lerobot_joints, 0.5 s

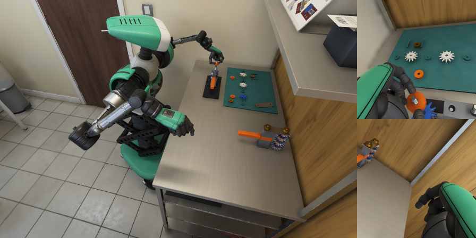R joints 141 113 -89 132 -95 75 -160, 414 -405 253, 31 1 -95, 95 0 31, 39, tips 15 10 125, 16 84 126, 7 44 74, -10 40 66, -21 39 59. L joints -28 69 60 135 67 -81 67, 439 375 138, 18 -30 -94, -82 -57 2, 15, tips 17 -25 106, 17 -67 108, 6 -44 67, -10 -41 60, -22 -41 55. Torso joints 168. Base. Camera 542 -860 815, -21 67 -71, 96 30 -1
{"right_j1.pos": 141.3, "right_j2.pos": 112.8, "right_j3.pos": -89.2, "right_j4.pos": 132.1, "right_j5.pos": -94.6, "right_j6.pos": 74.7, "right_j7.pos": -159.9, "right_grip.pos": 41, "right_thumb_x.pos": 15.0, "right_thumb_y.pos": 9.6, "right_thumb_z.pos": 124.5, "right_index_x.pos": 15.6, "right_index_y.pos": 84.1, "right_index_z.pos": 125.7, "right_middle_x.pos": 6.5, "right_middle_y.pos": 43.8, "right_middle_z.pos": 73.8, "right_ring_x.pos": -9.9, "right_ring_y.pos": 39.8, "right_ring_z.pos": 66.0, "right_little_x.pos": -21.2, "right_little_y.pos": 39.4, "right_little_z.pos": 59.2, "left_j1.pos": -27.6, "left_j2.pos": 68.7, "left_j3.pos": 60.2, "left_j4.pos": 135.2, "left_j5.pos": 66.9, "left_j6.pos": -80.6, "left_j7.pos": 67.2, "left_grip.pos": 16, "left_thumb_x.pos": 16.6, "left_thumb_y.pos": -25.2, "left_thumb_z.pos": 106.4, "left_index_x.pos": 17.2, "left_index_y.pos": -66.9, "left_index_z.pos": 108.1, "left_middle_x.pos": 6.2, "left_middle_y.pos": -43.7, "left_middle_z.pos": 67.2, "left_ring_x.pos": -9.6, "left_ring_y.pos": -41.4, "left_ring_z.pos": 60.0, "left_little_x.pos": -21.6, "left_little_y.pos": -40.6, "left_little_z.pos": 54.7, "t1.pos": 168.1, "forward.pos": 0.0, "left.pos": 0.0, "turn_left.pos": 0.0}

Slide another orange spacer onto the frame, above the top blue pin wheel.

{"right_j1.pos": 141.1, "right_j2.pos": 113.1, "right_j3.pos": -89.6, "right_j4.pos": 132.2, "right_j5.pos": -94.8, "right_j6.pos": 74.4, "right_j7.pos": -159.9, "right_grip.pos": 41, "right_thumb_x.pos": 15.0, "right_thumb_y.pos": 9.7, "right_thumb_z.pos": 124.6, "right_index_x.pos": 15.6, "right_index_y.pos": 84.3, "right_index_z.pos": 125.7, "right_middle_x.pos": 6.5, "right_middle_y.pos": 43.8, "right_middle_z.pos": 73.9, "right_ring_x.pos": -9.9, "right_ring_y.pos": 39.9, "right_ring_z.pos": 65.6, "right_little_x.pos": -21.0, "right_little_y.pos": 39.3, "right_little_z.pos": 59.2, "left_j1.pos": -33.0, "left_j2.pos": 64.7, "left_j3.pos": 54.3, "left_j4.pos": 136.3, "left_j5.pos": 58.8, "left_j6.pos": -72.6, "left_j7.pos": 67.5, "left_grip.pos": 12, "left_thumb_x.pos": 16.3, "left_thumb_y.pos": -26.5, "left_thumb_z.pos": 105.5, "left_index_x.pos": 17.5, "left_index_y.pos": -62.8, "left_index_z.pos": 106.9, "left_middle_x.pos": 6.1, "left_middle_y.pos": -43.7, "left_middle_z.pos": 67.3, "left_ring_x.pos": -9.7, "left_ring_y.pos": -41.3, "left_ring_z.pos": 59.9, "left_little_x.pos": -21.3, "left_little_y.pos": -40.6, "left_little_z.pos": 54.9, "t1.pos": 170.1, "forward.pos": 0.0, "left.pos": 0.0, "turn_left.pos": 0.0}
